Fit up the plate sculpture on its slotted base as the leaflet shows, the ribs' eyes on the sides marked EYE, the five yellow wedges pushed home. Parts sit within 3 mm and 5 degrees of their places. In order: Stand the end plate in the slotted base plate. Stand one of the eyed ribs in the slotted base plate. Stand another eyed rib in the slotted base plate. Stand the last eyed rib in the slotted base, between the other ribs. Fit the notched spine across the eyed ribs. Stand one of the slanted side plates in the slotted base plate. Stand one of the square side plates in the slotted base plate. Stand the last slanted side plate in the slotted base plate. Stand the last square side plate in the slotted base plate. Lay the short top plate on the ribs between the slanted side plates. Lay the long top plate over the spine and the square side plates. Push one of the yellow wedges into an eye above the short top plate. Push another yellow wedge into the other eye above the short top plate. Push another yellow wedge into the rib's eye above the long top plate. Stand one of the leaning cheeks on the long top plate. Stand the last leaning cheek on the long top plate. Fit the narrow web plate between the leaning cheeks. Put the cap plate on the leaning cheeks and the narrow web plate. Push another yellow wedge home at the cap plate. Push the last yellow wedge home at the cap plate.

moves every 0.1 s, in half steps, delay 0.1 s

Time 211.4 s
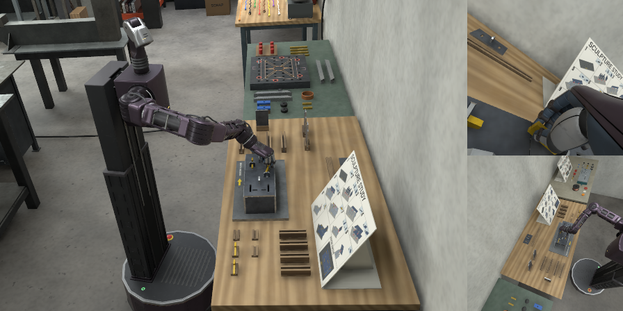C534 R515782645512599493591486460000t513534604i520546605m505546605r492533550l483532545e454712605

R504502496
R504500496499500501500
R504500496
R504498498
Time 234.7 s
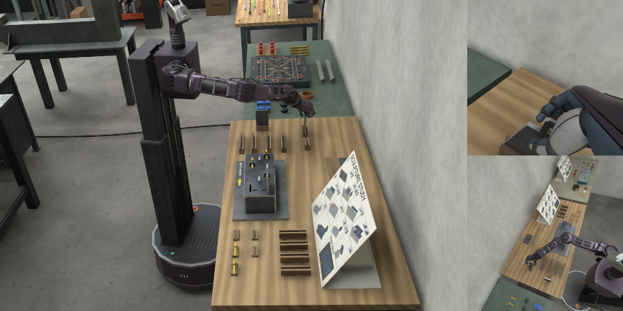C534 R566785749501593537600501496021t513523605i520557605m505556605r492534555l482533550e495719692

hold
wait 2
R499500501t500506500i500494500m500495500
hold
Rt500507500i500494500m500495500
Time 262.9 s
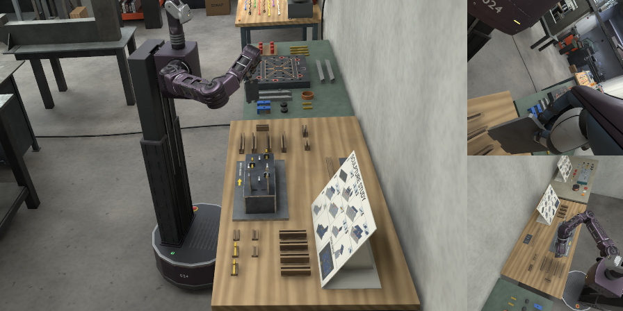C534 R500721720522596516458495591000t513532604i520545606m505545605r492533551l483532545e465697644

R488482455501486502500e470488481
R494492483e486494492
Re497496499
hold
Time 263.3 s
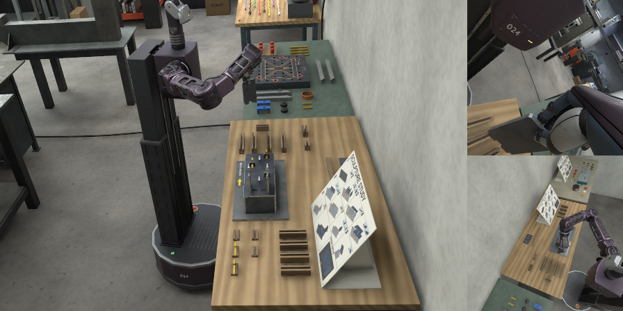C534 R499719714520596517452494588000t512532604i520545606m505545605r492533551l483532545e461695642

hold
hold
hold
B501496500
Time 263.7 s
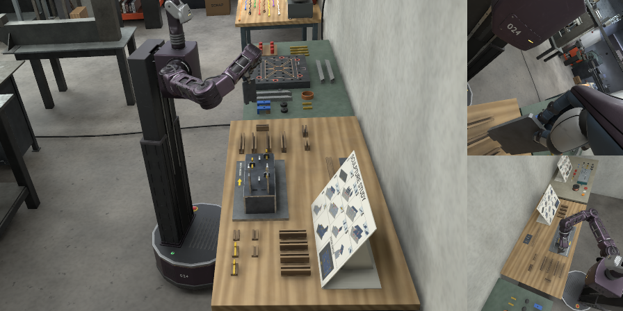C534 R499719714520596517453494588000t512532604i520545606m505545605r492533551l483532545e461695642

B503489500
B506480500
B508473500
B510466501
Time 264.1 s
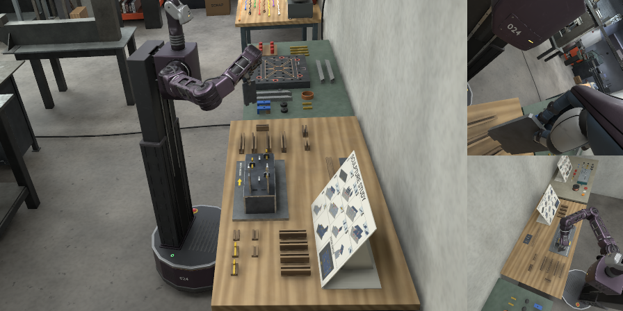C534 R499719707520596517453494588000t512532604i520545606m505545605r492533551l483532545e461695633

B512459501
B514453501
B515449500
B516446500
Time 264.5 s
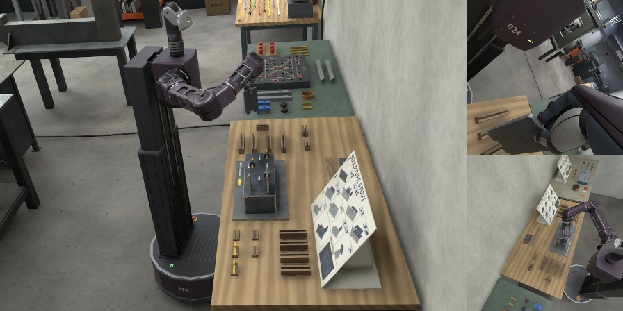C534 R500719686520596517452494588000t512532604i520545606m505545605r492533551l483532545e462695612

B517443501
B517440501
B517440501
B518440501
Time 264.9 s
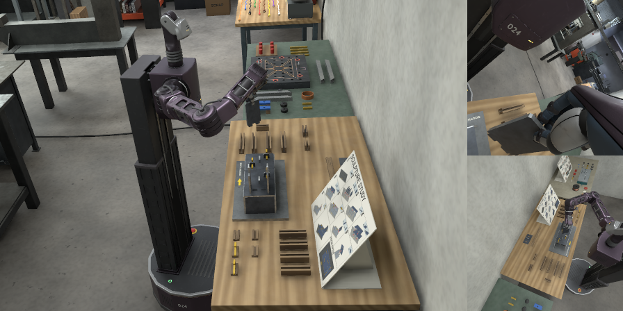C534 R501719659520596517452494588000t512532604i520545606m505545605r492533551l483532545e463695586

B517442501
B516445501
B515448500
B514453500
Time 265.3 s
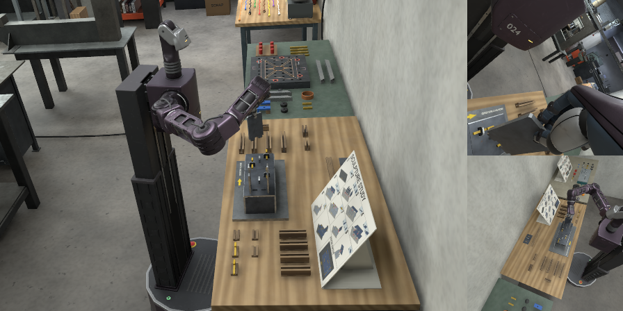C534 R502719630520596518452494588000t512532604i520545606m505545605r492533551l483532545e465695560

B512459501
B510466501
B508472500
B506479500
